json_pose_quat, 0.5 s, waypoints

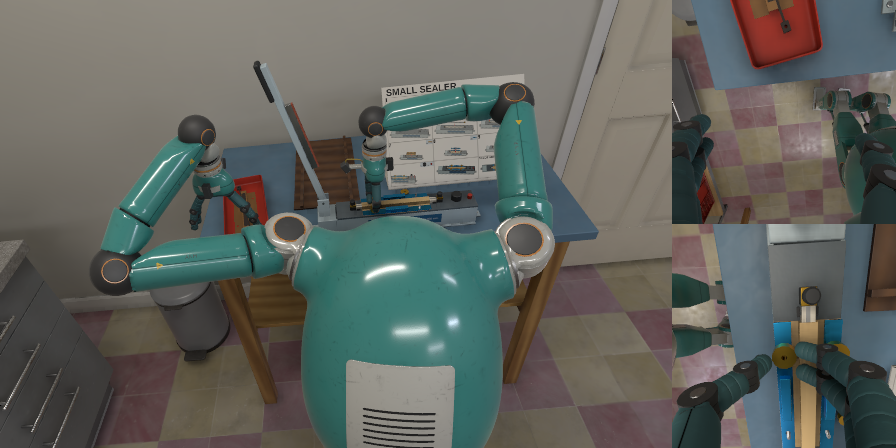R 356 66 97, -1 1 -100, 99 16 -1, 21, tips 0 -20 146, 12 18 147, -12 18 147. L 183 404 173, 0 0 -100, 0 -100 0, 126, tips 0 75 145, 12 -74 147, -12 -74 147. Base. Camera -548 11 826, 74 13 -66, 11 -99 -8
{"right": {"position": [0.356, 0.066, 0.097], "rotation": [0.008, -0.647, -0.763, -0.002], "gripper": 0.021, "thumb": [0.000, -0.020, 0.146], "index": [0.012, 0.018, 0.147], "middle": [-0.012, 0.018, 0.147]}, "left": {"position": [0.183, 0.404, 0.173], "rotation": [0.000, 1.000, 0.000, 0.000], "gripper": 0.126, "thumb": [0.000, 0.075, 0.145], "index": [0.012, -0.074, 0.147], "middle": [-0.012, -0.074, 0.147]}, "base": [0.000, 0.000, 0.000]}

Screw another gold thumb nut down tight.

{"right": {"position": [0.358, 0.065, 0.096], "rotation": [0.005, -0.105, -0.994, -0.004], "gripper": 0.015, "thumb": [0.000, -0.017, 0.146], "index": [0.012, 0.016, 0.147], "middle": [-0.012, 0.016, 0.147]}, "left": {"position": [0.184, 0.404, 0.173]}}
